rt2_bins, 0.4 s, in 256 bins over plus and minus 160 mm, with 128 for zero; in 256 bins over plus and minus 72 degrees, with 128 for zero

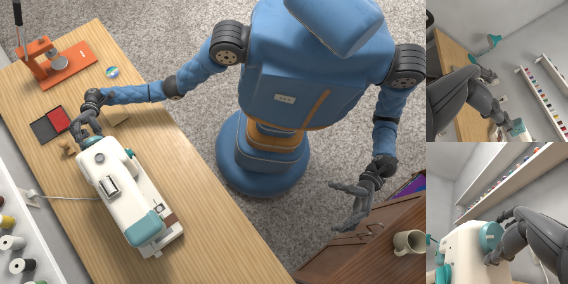R 370 -651 205, 82 56 -11, 41 -46 79, 53, tips 15 -1 124, 28 93 125, 6 45 64, -14 43 56. L 467 113 293, 26 -95 17, -97 -25 7, 96, tips 17 13 122, 29 -106 124, 6 -107 125, -18 -107 121. Camera 645 -211 1180, -33 -5 -94, -15 99 0

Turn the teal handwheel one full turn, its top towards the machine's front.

0 128 127 127 159 149 136 89 130 123 128 128 132 128 128 128 134 128 126 135 128 128 128 128 128 128 0 128 128 128 128 128 128 128 128 128 128 128 128
